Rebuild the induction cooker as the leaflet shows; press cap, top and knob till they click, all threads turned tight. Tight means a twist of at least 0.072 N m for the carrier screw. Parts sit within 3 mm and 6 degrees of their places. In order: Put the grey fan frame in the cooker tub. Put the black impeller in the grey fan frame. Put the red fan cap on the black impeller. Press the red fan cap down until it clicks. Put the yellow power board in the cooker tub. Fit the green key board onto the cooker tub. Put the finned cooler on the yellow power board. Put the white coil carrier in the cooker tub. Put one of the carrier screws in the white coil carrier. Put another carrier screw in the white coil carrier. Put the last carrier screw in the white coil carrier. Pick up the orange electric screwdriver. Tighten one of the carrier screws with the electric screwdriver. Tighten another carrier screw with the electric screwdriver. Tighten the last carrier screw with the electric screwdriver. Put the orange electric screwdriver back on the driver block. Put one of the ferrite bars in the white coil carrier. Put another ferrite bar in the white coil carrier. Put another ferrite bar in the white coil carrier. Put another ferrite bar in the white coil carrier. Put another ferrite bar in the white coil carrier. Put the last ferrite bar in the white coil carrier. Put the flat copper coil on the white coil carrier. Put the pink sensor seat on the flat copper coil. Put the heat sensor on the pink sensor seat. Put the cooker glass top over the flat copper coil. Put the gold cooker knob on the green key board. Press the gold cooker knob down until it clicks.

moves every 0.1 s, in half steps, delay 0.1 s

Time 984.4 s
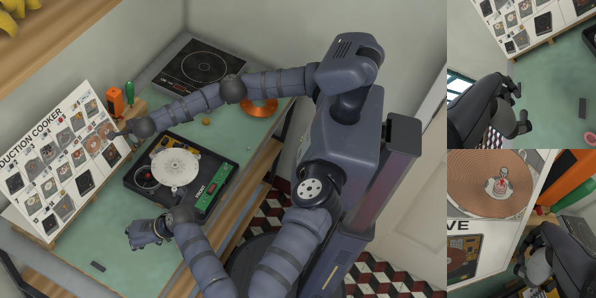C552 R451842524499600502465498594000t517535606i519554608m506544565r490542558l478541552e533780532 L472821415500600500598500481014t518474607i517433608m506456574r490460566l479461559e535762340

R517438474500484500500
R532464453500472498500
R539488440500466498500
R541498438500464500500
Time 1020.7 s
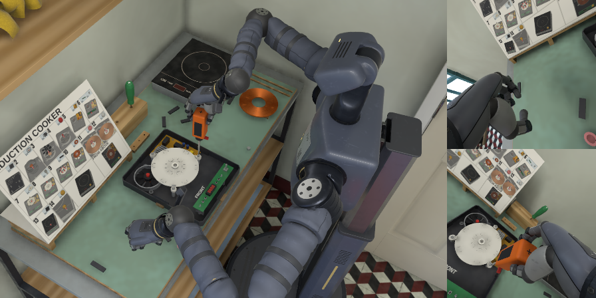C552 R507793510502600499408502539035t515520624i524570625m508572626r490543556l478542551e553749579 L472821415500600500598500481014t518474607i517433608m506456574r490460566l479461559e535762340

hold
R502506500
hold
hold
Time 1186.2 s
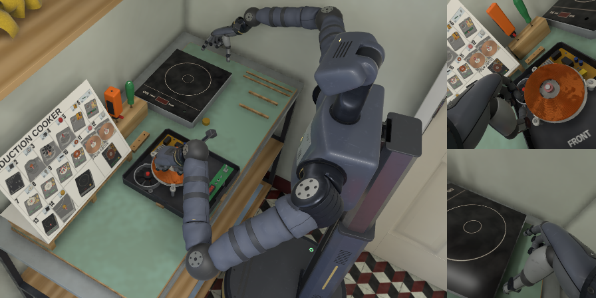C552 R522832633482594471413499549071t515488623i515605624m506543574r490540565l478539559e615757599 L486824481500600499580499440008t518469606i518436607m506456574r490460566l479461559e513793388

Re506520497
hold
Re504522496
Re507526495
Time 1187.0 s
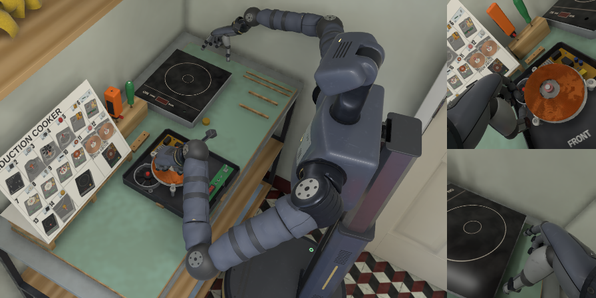C552 R522832633482594471413499549071t515488623i515605624m506543574r490540566l478539560e618766598 L486824481500600499580499440008t518469606i518436607m506456574r490460566l479461559e513793388

Re503534490
Re501540488
R500500500e497542488
Re494546485
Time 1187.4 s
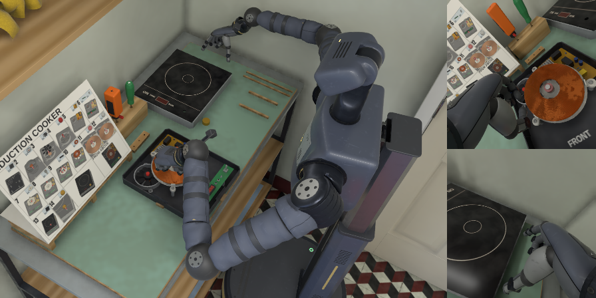C552 R522832633482594471413499549071t515488623i515605624m506543574r490540566l478539560e619773595 L486824481500600499580499440008t518469606i518436607m506456574r490460566l479461559e513793388

Re492550481
Re488552479
Re488540482
hold
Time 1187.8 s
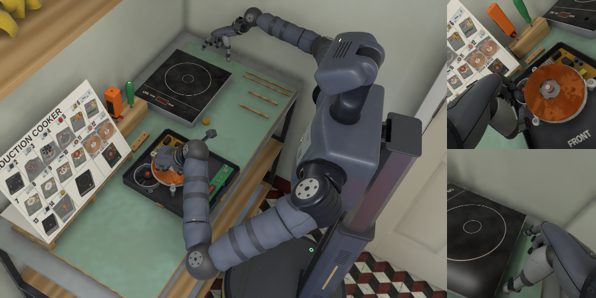C552 R522832633482594471413499549071t515488623i515605624m506543574r490540566l478539560e617784591 L486824481500600499580499440008t518469606i518436607m506456574r490460566l479461559e513793388

hold
hold
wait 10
R498500498 B500500499
R496500498 L500500502 B500500497
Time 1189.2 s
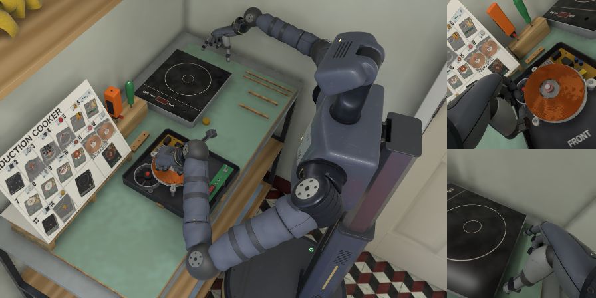C552 R522832633483594471413499549071t515488623i515605624m506543574r490540566l478539560e617786590 L486824481500600499580499440008t518469606i518436607m506456574r490460566l479461559e513793388

R494500497500498500500 L502500504 B500500495
R492500497 L503500506500502500500 B500500492
R489500495 L503500508 B500500490
R483500490500498500500 L501500510500502500500 B500500488
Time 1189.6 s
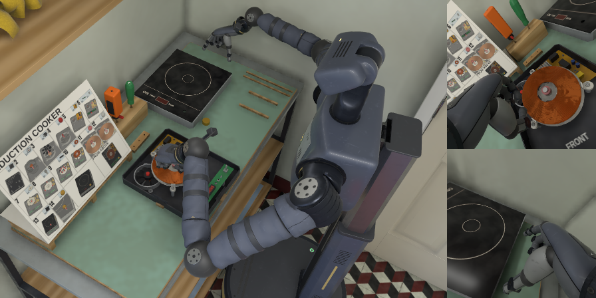C552 R523832634482594471413499550071t515488623i515605624m506543574r490540566l478539560e617786590 L487824484500600499579499439008t518469606i518436607m506456574r490460566l479461559e512793390

R477500487500496500500 L501498508500502500500 B500500487
R473500487500494500500 L501498508500502500500 B500500485
R468498484500494500500 L503500508500502500500 B500500483
R464498482500494500500 L503500508500502500500 B500500481
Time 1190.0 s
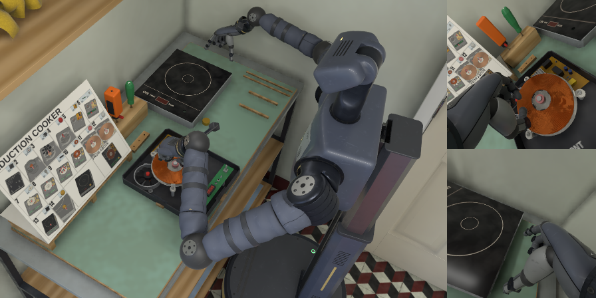C552 R525832635482594471414499551071t515488623i515605624m506543574r490540566l478539560e619787590 L489824491500600499575499434008t518469606i518436607m506456574r490460566l479461559e509793395

R462500481500494500500 L501500506 B500500479
R456500479500494500500 L502500504500502500500 B500500478
R450500476500492500500 L502500504 B500500478
R446500476500492500500 L502498504 B500500477
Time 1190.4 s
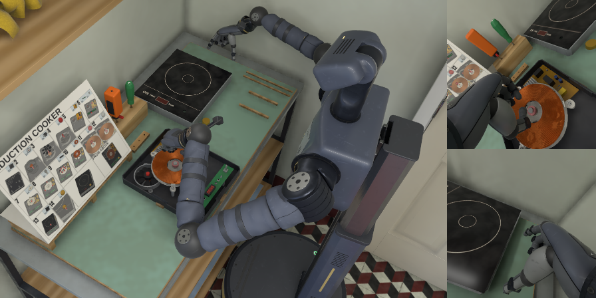C552 R528832636482594471415500552071t515488623i515605624m506543574r490540566l478539560e620789589 L491824500500600499570499428008t518469606i518436607m506456574r490460566l479461559e505793403

R445500473500492500500 B500500476
R445498473500490500500 L502500502 B500500476
R445498473500490500500 L502500502 B500500476
R441500471500490500500 B500500476
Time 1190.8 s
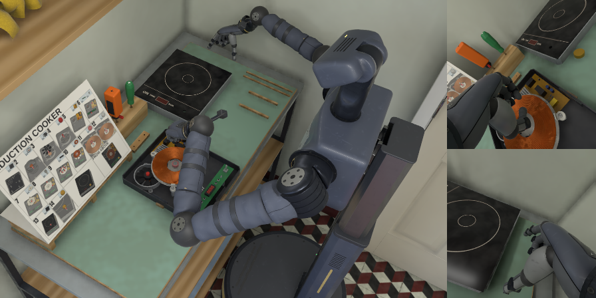C552 R528832636482594471415500552071t515488623i515605624m506543574r490540566l478539560e619790588 L494824508500600499565499424008t518469606i518436607m506456574r490460566l479461559e501793411

R441500471500490500500 B500500476
R441498473500492500500 B500500476
R443498473502492502500 B500500477
R443500471502490502500 L500500498 B500500478
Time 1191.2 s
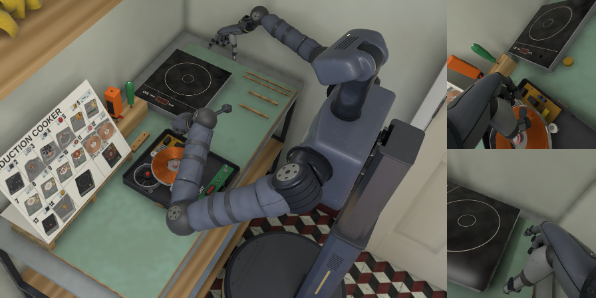C552 R528832636482594471415500552071t515488623i515605624m506543574r490540566l478539560e617791586 L499824517500600499559499419008t518469606i518436607m506456574r490460566l479461559e498793419

R443500471500490500500 L498500496 B500500479
R446498476500492500500 B500500481
R448500476500492500500 L496500496 B500500482
R452500476500492500500 L497500494 B500500484
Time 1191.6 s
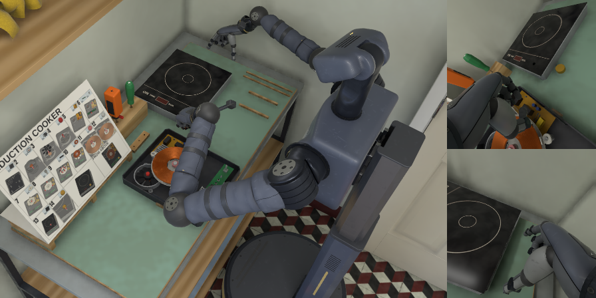C552 R527832636482594471414500552071t515488623i515605624m506543574r490540566l478539560e616791585 L502824523500600499554499416008t518469606i518436607m506456574r490460566l479461559e496793426

R456500479500494500500 L497500494500498500500 B500500486
R460498481500494500500 L497500494 B500500488
R464498482500494500500 L497500494500498500500 B500500489
R470500484500496500500 L497500494 B500500491
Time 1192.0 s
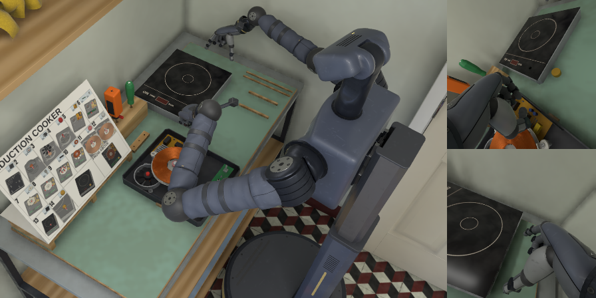C552 R526832635482594470414500551071t515488623i515605624m506543574r490540566l478539560e613790584 L504824526500600499552499414008t518469606i518436607m506456574r490460566l479461559e495793429

R475500487502496500500 L495500491500498500500 B500500494
R479500490 L495500491 B500500497
R483500490500496500500 L495500491500498500500
R487498492 L495500491500498500500
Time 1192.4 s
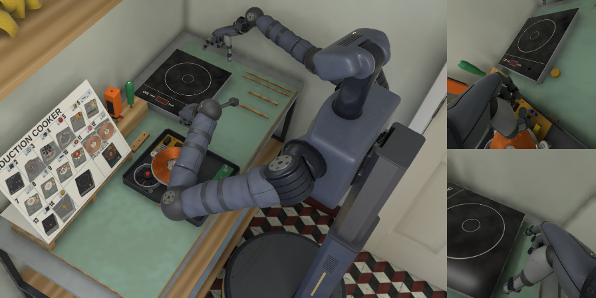C552 R523832634483594471413500550071t515488623i515605624m506543574r490540566l478539560e611790583 L504824527500600499551499414008t518469606i518436607m506456574r490460566l479461559e494793430

R491498495 L497500494500498500500
R492500497 L498500496
hold
hold
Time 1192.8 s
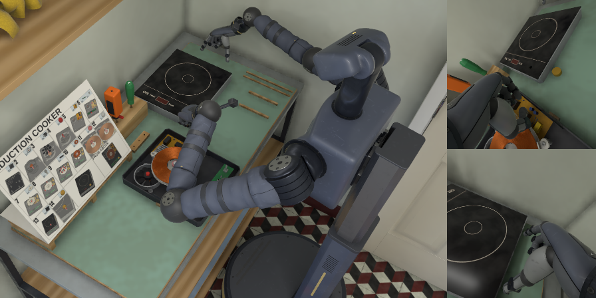C552 R521832633483594470413500549071t515488623i515605624m506543574r490540566l478539560e609789582 L504824526500600499552499415008t518469606i518436607m506456574r490460566l479461559e494793429

R502500500
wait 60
R502512500 L488504515504492496500t499507501i499494500
R504522502 L472508533507484493500t498514501i498486500
R502524502 L458512549511476489500t497516508i497479512
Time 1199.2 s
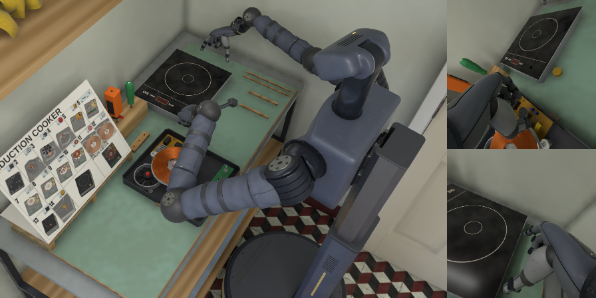C552 R521833633483594470413500549071t515488623i515605624m506543574r490540566l478539560e609789582 L503824527501600501554500416010t517471607i517435607m506456574r490460566l479461559e494793429

R500520502 L448512562516472486500t498517515i498477518
R500518500 L446516568518468484500t501525515i500478514
R500514500 L444514568518466486500t503525507i501485504
R500508500 L446516568518466486500t500517501i501490499
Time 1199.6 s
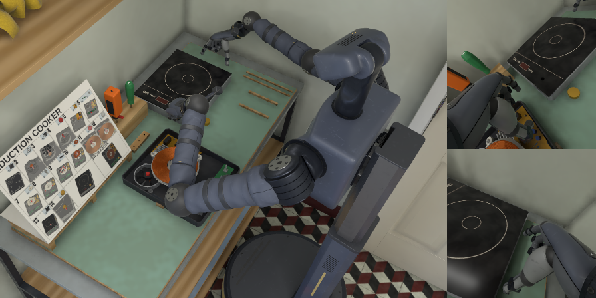C552 R521837633483594470413500549071t515488623i515605624m506543574r490540566l478539560e608790581 L493827539510599511569501428050t515495622i514404625m506456574r490460566l479461559e497796437

L446518566516468486500e516502550
L453524557516472488500
L463532544513478491500
L479540526509486495500
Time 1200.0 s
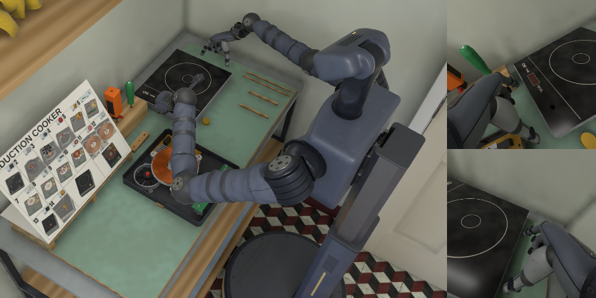C552 R521839633483594470413500549071t515488623i515605624m506543574r490540566l478539560e607791581 L482831553516595525584500445071t515512623i515395624m506456574r490460566l479461559e501797447

L491538511
L498524502
hold
hold
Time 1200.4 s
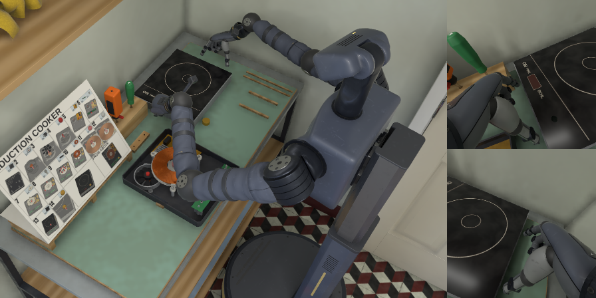C552 R521838633483594470413500549071t515488623i515605624m506543574r490540566l478539560e607791581 L479838557517594530587500451071t515512623i515395624m506456574r490460566l479461559e504799450

hold
L500500500
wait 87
R500502500 L500502500
R500516498 L502514502
R500532498500500498500 L502526502
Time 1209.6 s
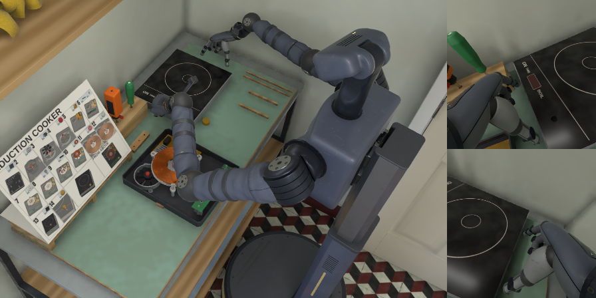C552 R521839633483594470413500549071t515488623i515605624m506543574r490540566l478539560e607790581 L479838557517594530587500451071t515512623i515395624m506456574r490460566l479461559e504800450

R500544498 L502534500
R498542498 L500536500500498500500
R495528489 L502532502
R492512483 L503522506
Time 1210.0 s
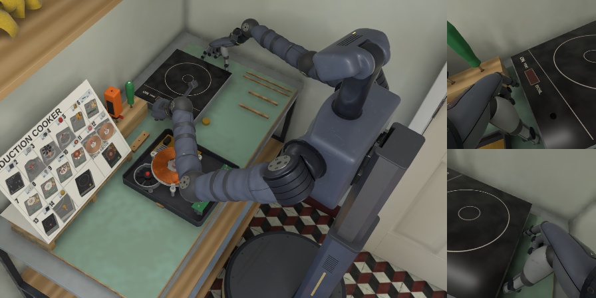C552 R521846633484594470413501549071t515488623i515605624m506543574r490540566l478539560e605791580 L479844558517594530587500451071t515512623i515395624m506456574r490460566l479461559e506802451

R490502481 L507510511
R488502479 L510504515
R488502480t504500501 L512502520t502500500
Rt507500501i505499501 L514502520
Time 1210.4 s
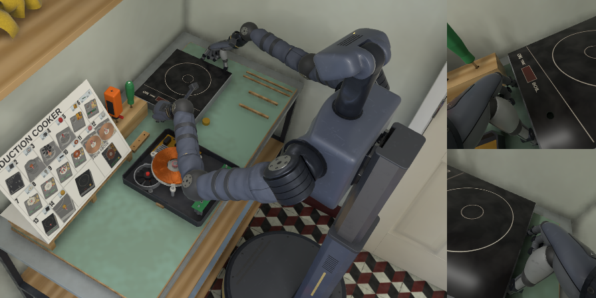C552 R520848630484594471413500550071t510488622i511606623m506543574r490540566l478539560e605793579 L480848559516594529588500452072t512512623i513394623m506456574r490460566l479461559e508802453

R489504487498498502500t510500501 L514502518t507499501
Rt512499501i508499502 L512502516t509499502i506499501
Rt513499501 Lt511498502i507499501
Rt514499501i509498502 Lt513498502i508499501
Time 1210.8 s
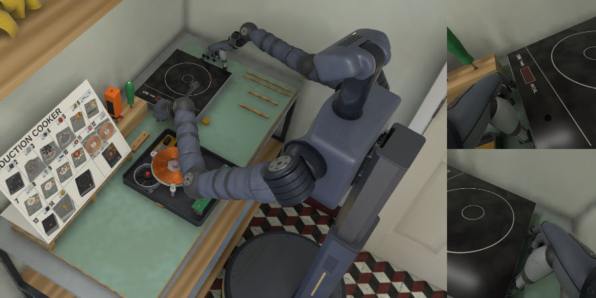C552 R520848630484594471413500550071t508488622i510606623m506543574r490540566l478539560e605793578 L480848560516594529588500452073t508514622i510395623m506456574r490460566l479461559e508802454

R490502485t515499501i510498502 L513500514t514497502i509499501
R490490485t516500501i511498502 L513488514t515497502i510499501
R490476485t516500500 L515474514t516497502i510499500
R490462483t516499500i510498501 L518460514t517497501i510499500e491486505
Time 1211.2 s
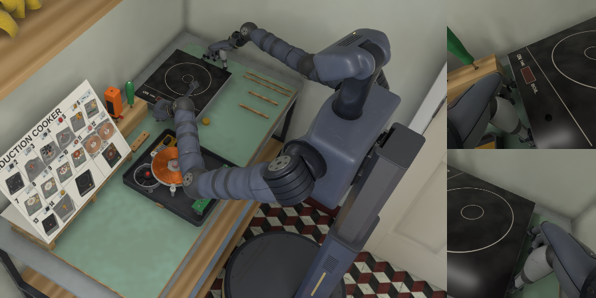C552 R521847630484594471413501550071t511488623i513606623m506543574r490540566l478539560e606794579 L480848560516595529588500452072t509513622i512395623m506456574r490460566l479461559e508802454

R495458477498496502500t515500500i510499501 L529452509504502498500t518497501i510499500
R512470467498490504500t516501501 L557462495506498499500t518497502i510498500
R527484457498486504500i511501500 L585476482506492501500t518496502
R536494454498482504500t516503501i511502500 L602486474504488500500t519495502i510497500
